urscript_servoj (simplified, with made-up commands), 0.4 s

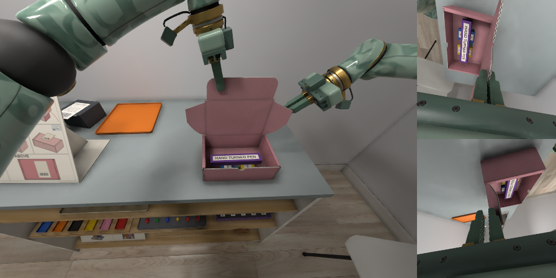R joints -45 139 47 72 -38 85 -115, 604 -214 161, -7 73 -68, -100 -10 0, 9. L joints 123 9 -78 64 -115 120 -66, 582 -5 249, 3 -25 -97, 100 9 0, 2. Torso joints 192. Base. Head 3 44. Camera 215 4 408, 71 4 -70, 6 -100 0
right: servoj([-0.7909, 2.4179, 0.8290, 1.2519, -0.6694, 1.4846, -2.0098])
right: rq_move(233)
left: servoj([2.1396, 0.1542, -1.3628, 1.1177, -2.0062, 2.0882, -1.1436])
left: rq_move(250)
set_torso([0.192])
set_base([0.000, 0.000, 0.0000])
set_head([0.0572, 0.7752])

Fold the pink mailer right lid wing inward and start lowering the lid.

right: servoj([-0.8018, 2.3694, 0.8695, 1.4286, -0.5784, 1.3172, -1.9312])
right: rq_move(143)
left: servoj([2.1365, 0.1523, -1.3649, 1.1121, -2.0053, 2.0870, -1.1462])
left: rq_move(253)
set_base([0.000, 0.000, 0.0002])
